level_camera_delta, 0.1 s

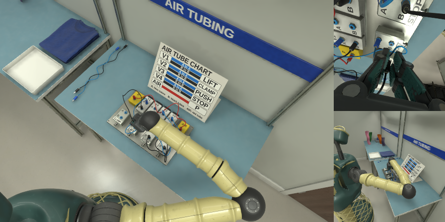R -161 1050 432, -39 87 30, -60 1 -80, 12. Base. Camera 1191, 0 90 43, 100 0 0

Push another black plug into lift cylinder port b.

R500504500500500500488 B500500500
